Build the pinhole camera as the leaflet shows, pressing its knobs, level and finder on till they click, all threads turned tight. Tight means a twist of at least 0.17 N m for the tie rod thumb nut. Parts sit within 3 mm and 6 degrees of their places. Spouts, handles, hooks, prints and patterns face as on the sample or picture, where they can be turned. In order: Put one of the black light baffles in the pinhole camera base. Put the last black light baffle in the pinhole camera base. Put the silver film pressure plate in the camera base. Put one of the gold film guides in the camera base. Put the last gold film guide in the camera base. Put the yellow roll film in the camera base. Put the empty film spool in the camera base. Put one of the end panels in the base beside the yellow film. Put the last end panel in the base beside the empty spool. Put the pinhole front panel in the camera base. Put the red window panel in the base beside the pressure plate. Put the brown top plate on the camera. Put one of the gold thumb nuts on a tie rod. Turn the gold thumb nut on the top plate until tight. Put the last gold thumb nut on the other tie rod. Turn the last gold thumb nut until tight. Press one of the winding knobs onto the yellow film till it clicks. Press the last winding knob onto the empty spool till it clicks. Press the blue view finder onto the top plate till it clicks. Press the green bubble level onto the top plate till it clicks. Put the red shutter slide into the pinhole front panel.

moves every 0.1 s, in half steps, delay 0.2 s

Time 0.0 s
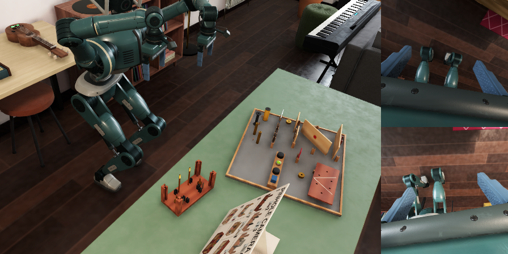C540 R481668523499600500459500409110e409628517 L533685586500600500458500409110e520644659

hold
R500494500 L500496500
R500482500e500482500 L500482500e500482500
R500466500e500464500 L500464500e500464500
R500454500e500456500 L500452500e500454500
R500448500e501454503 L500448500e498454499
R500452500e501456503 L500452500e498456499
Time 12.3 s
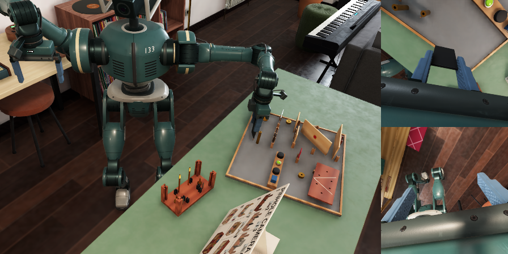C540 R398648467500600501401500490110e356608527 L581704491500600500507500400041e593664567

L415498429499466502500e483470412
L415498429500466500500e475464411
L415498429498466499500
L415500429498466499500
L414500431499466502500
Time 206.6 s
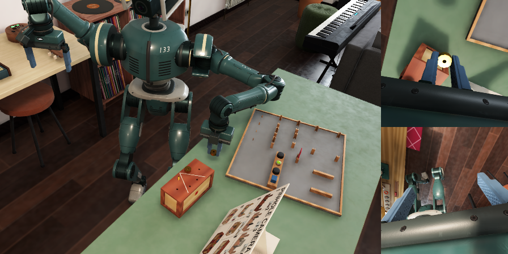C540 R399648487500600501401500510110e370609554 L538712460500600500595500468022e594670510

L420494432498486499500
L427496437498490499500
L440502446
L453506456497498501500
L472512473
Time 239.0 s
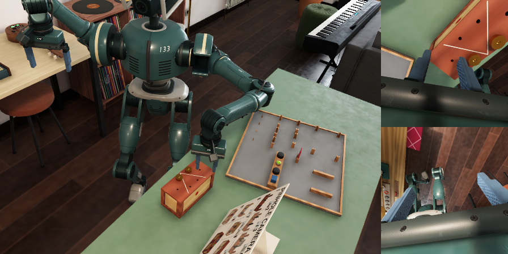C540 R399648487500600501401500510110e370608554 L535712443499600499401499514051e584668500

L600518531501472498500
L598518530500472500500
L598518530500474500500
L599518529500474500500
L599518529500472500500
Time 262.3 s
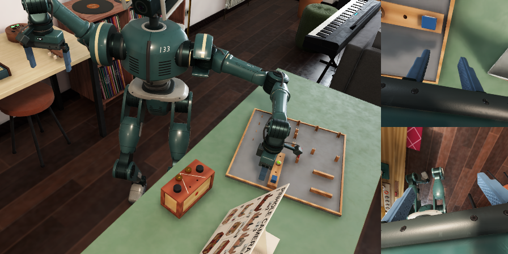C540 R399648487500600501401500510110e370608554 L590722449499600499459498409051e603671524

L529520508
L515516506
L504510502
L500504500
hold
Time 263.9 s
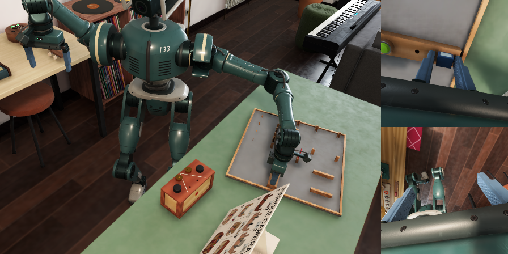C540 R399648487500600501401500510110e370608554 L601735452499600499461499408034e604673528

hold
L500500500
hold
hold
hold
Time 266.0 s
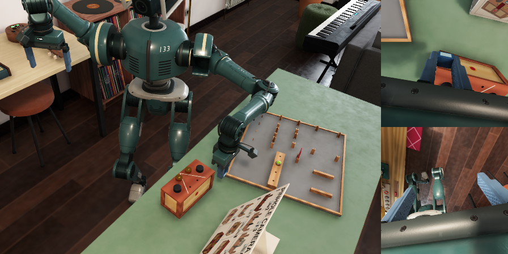C540 R399648487500600501401500510110e370608554 L545715439499600499441499420025e588671504

L433494483e457492469
L447500486500502500500e463500476
L468510493500502500500e478504486
L486514496
L496510498
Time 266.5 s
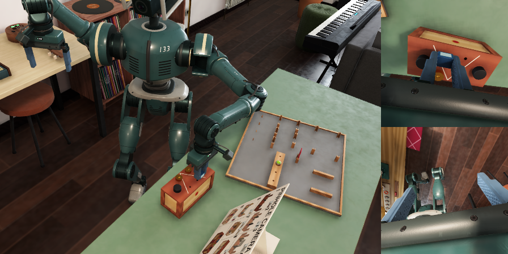C540 R399648487500600501401500510110e370608554 L527713435499600499436499424025e575669493

hold
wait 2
L500502500
L500504500502498501500
L498508499
L498510499
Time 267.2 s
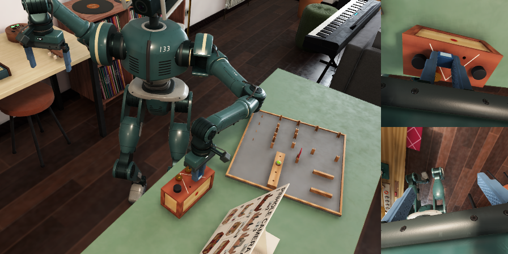C540 R399648487500600501401500510110e370608554 L526714435499600499435499424025e574670493

L500512500
L500510500
L500512500
L500512500
hold
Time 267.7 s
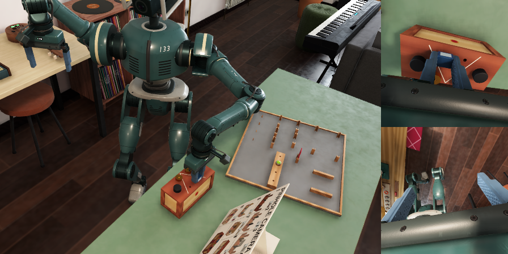C540 R399648487500600501401500510110e370608554 L525717435499600500436499423025e573671493

L500500500
hold
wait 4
L498506499
L498514499
L498520499
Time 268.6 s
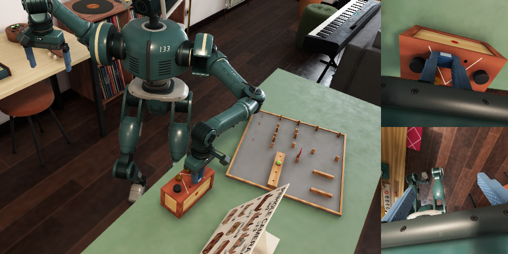C540 R399648487500600501401500510110e370608554 L525718435499600500436499423025e574671493

L500526500
L500532500
L500538500
L500540500
hold
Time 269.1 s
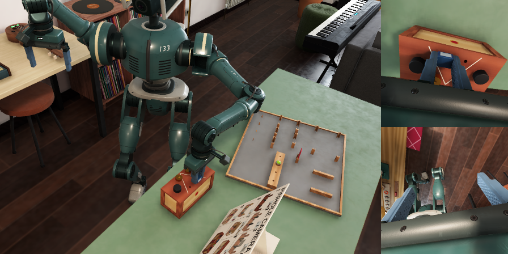C540 R399648488500600500401500510110e370608554 L525718435499600499436498423025e574671493

L498538499
hold
L498536499
L498528499
L498516499
L498508499
L498500499
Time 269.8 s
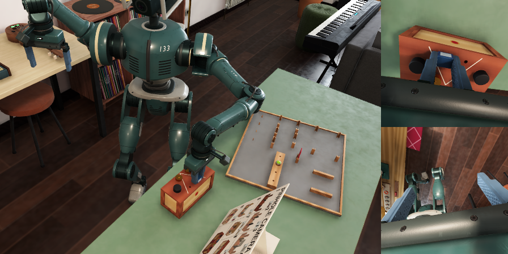C540 R399648488500600501401500510110e370608554 L526718435499600499436499423025e574672493

L498498499
hold
hold
L498498499500500500510
L498498499500500500508
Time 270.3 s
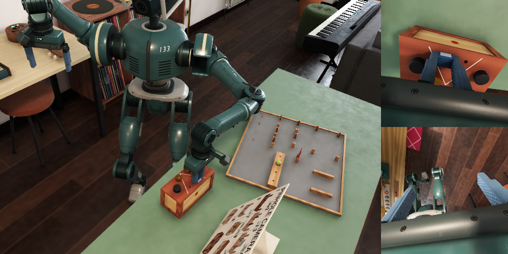C540 R399648487500600501401500510110e370608554 L525718434499600499436499423025e574672493

hold
hold
hold
hold
hold
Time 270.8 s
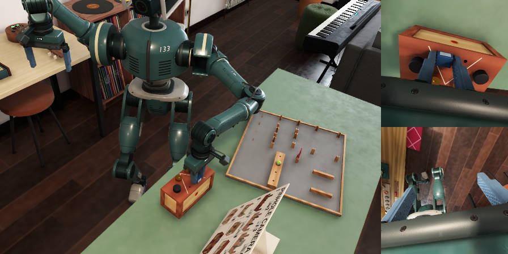C540 R399648487500600501401500510110e370608554 L525718434499600499436499423033e574671493

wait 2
L500486500
L504470502
L518452510
L538446518
L567462532
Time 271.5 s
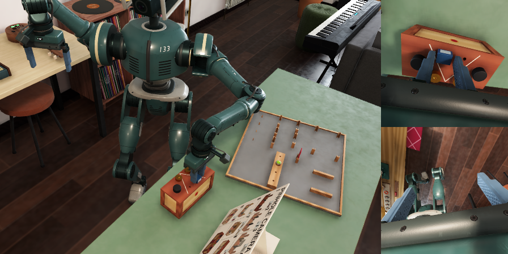C540 R399648487500600501401500510110e370608554 L525715434499600499436499423033e574670493

L591486543502502501513
L602508547
L602518547500502500500
L600524546
L600526546500502500500
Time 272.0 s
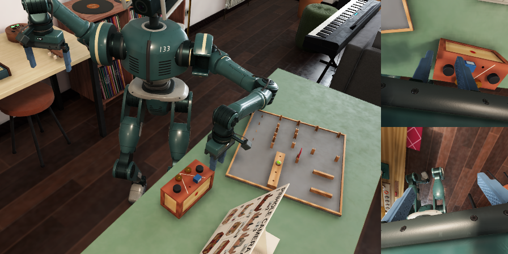C540 R399648487500600501401500510110e370608554 L544707444499600500435499424043e588668504

L598528546
L598528546501502498500
L598528546501502498500
L600526546
L600528546500502500500
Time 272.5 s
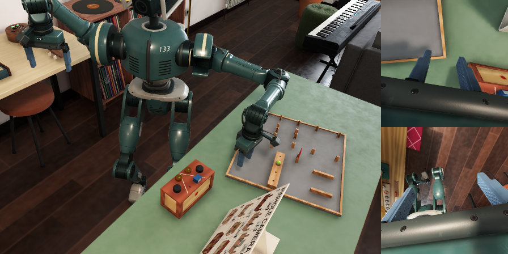C540 R399648487500600501401500510110e370608554 L571715456499600499434498425046e603669525

L598528546
L591530543500502500500
L583530539
L568528533
L552526526
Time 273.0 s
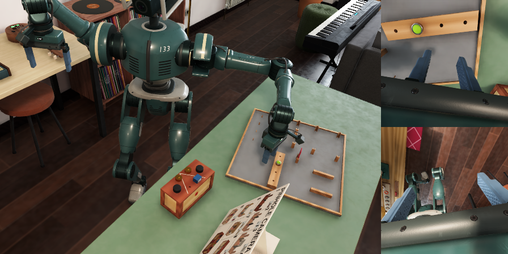C540 R399648487500600501401500510110e370608554 L598722468499600499433498426046e610666543

L531524515
L517520507
L506510502
hold
L500500500
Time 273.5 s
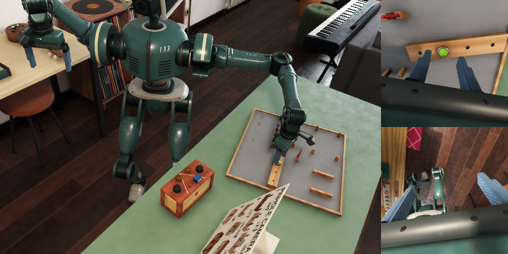C540 R399648487500600501401500510110e370608554 L610729474499600499432498426046e611664550

hold
L500502500500500500484
L500508500
L500516500
L500522500
L500524500
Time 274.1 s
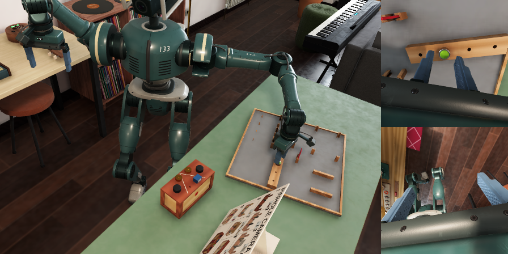C540 R399648487500600501401500510110e370608554 L610731474499600499433498426032e611664550

L500518500
L500512500
hold
hold
L500500500501502498470
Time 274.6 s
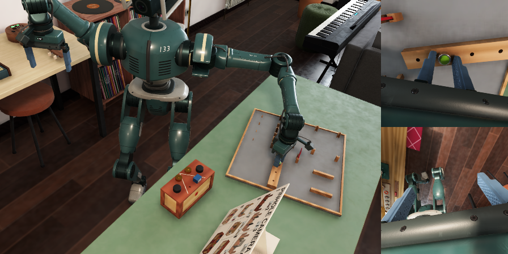C540 R399648487500600501401500510110e370608554 L610735474499600499433498426030e611665549

hold
L500500500500500500500
hold
hold
hold
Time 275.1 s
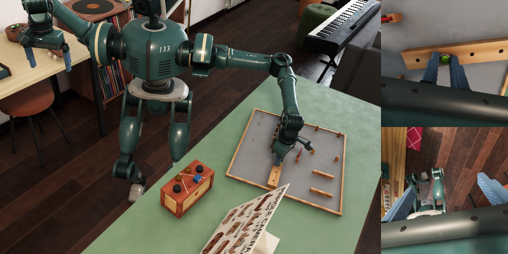C540 R399648487500600501401500510110e370608554 L610736474500600499432499427020e611665549

L500486500
L494472498
L475458487
L451452473
L428454461
L415460453500498500500
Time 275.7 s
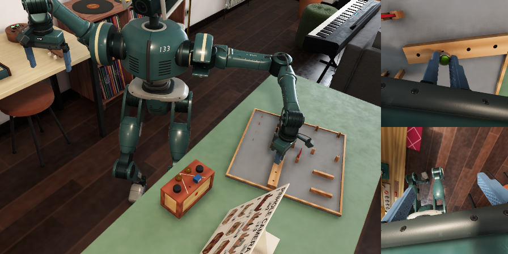C540 R399648487500600501401500510110e370608554 L608730473500600499432499426019e611665549

L408468450
L405472451e481508431
L404474451e474506428
L404474449500498500500e470502427
L406478450e463502424
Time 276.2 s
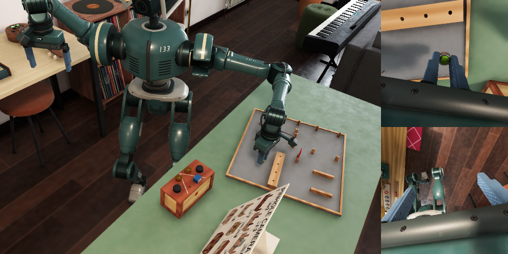C540 R399648487500600501401500510110e370608554 L585720461500600499433499426019e607668534

L406476450499498502500e458502426
L405476451e452504428
L405478451
L404478451500498500500
L404476451
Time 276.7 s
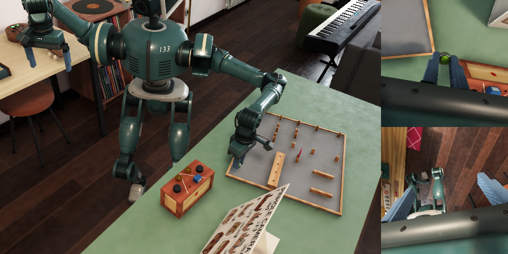C540 R399648487500600501401500510110e370608554 L560713448499600499434499425019e597669513

L404478451
L405486451
L412496452
L420506458498498499500
L440522468
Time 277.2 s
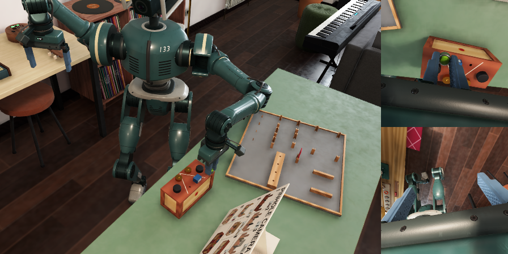C540 R399648487500600501401500510110e370608554 L534707434499600500435499424019e577667495

L459534478
L481534490
L493524495
L500512500
L500504500
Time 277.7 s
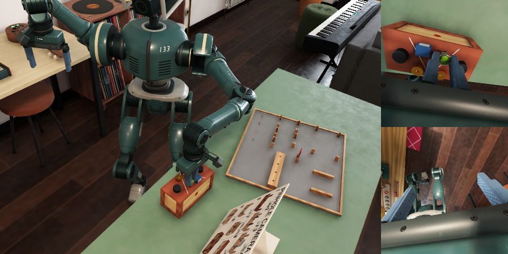C540 R399648487500600501401500510110e370608554 L519713427500600499435499424019e564669487

hold
L500500500
hold
L500502500
L500506500
L500508500
L500510500
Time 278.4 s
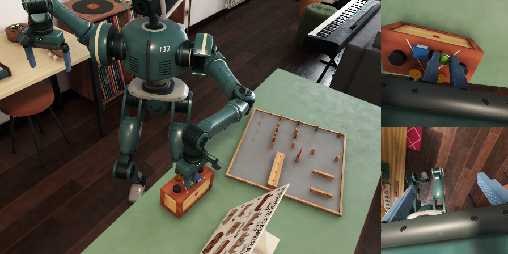C540 R399648487500600501401500510110e370608554 L519715427499600499435499424019e564670487

L499512502
L499512502
L500510500
hold
hold
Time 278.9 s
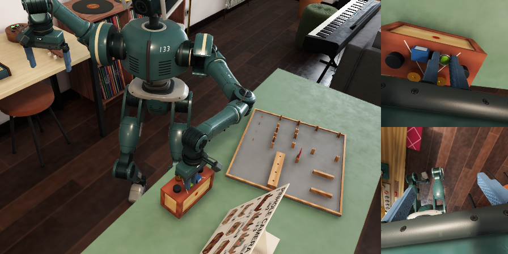C540 R399648487500600501401500510110e370608554 L519718427500600499435499424019e564671488

L500510500
L500516500
L500522500502500501500
L500530500
L500536500
L500540500
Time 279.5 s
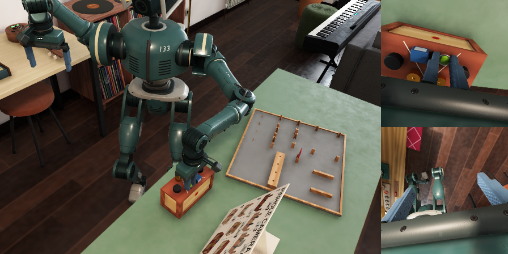C540 R399648488500600501401500510110e370608554 L519718427499600498435498424019e564671488

hold
L500540500
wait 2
L500528500
L500518500
L498508499
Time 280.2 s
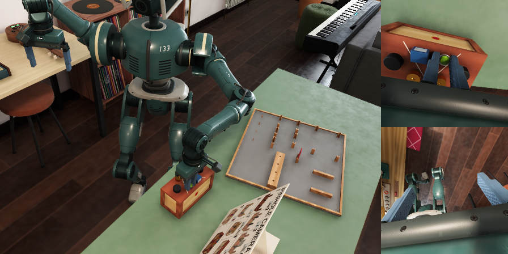C540 R399648488500600500401500510110e370608554 L519718427499600498436498424019e564672488

L498500499
L498498499
hold
hold
L498498499500500500510
L498498499500500500509
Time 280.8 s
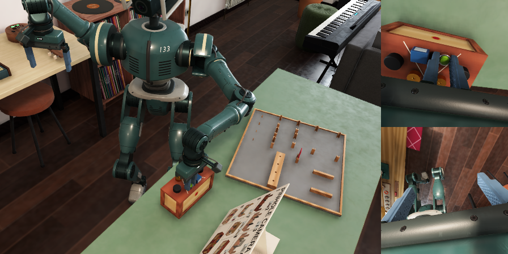C540 R399648487500600501401500510110e370608554 L519718427499600499435499424019e564671488

L500498500
hold
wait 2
L500486500
L500470500
L504450502
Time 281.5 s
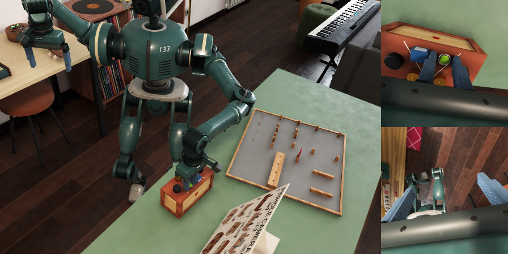C540 R399648487500600501401500510110e370608554 L519718427499600499435499424028e564671488

L512438507
L541444522
L571464537500498500522
L592486545502494501500
L595502549502492501500
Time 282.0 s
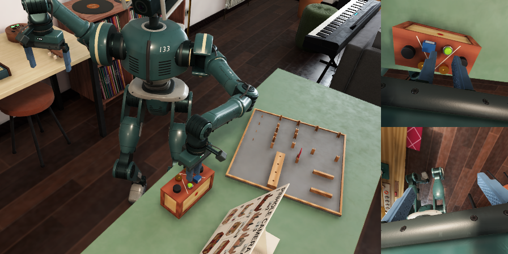C540 R399648487500600501401500510110e370608554 L523705429499600499435499424028e567666489

L594508550502492501500
L593508548500494500500
L593510548500494500500
L593512548502492501500
L593510548502492501500
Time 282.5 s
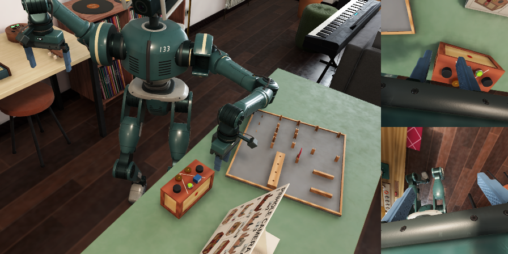C540 R399648487500600501401500510110e370608554 L548704442499600499440498420048e588667504

L593510548501494498500
L593508548501494498500
L593510548502492501500
L593510548502492501500
L593510548500492500500
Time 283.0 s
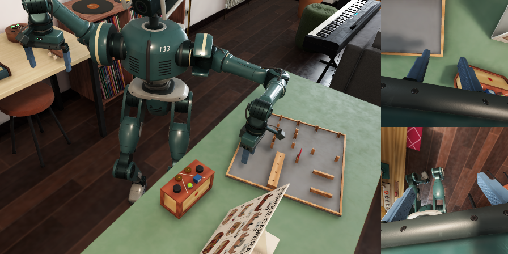C540 R399648487500600501401500510110e370608554 L573707455499600499445499416050e603667523

L593508548500492500500
L595508549500494500500
L595510549500494500500
L593510548500492500500
L593510548500492500500
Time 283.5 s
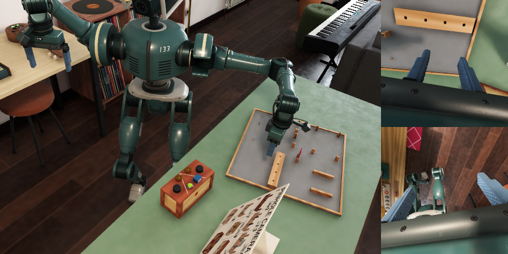C540 R399648487500600501401500510110e370608554 L599710468498600499452498413050e609665542

L591512547500494500500
L583514544503496499500
L574518540503496499500
L555526530
L535532519
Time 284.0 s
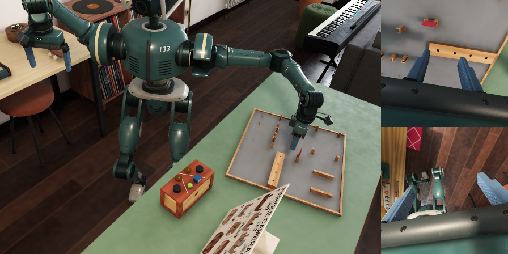C540 R399648487500600501401500510110e370608554 L623713480498600499457499410050e611663555

L518530510
L506524502
hold
hold
L500500500
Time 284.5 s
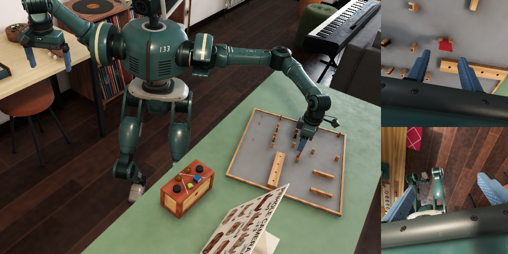C540 R399648487500600501401500510110e370608554 L632720485498600500458499409050e611662557

hold
L500502500500500500488
L500510500500496500500
L498518499499494502500
L499526497499494502500
L501530498
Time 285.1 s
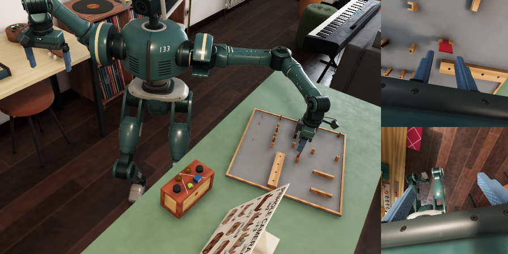C540 R399648487500600501401500510110e370608554 L632722485498600500460499409038e611662557

L500526500
L500516500
L500508500
hold
hold
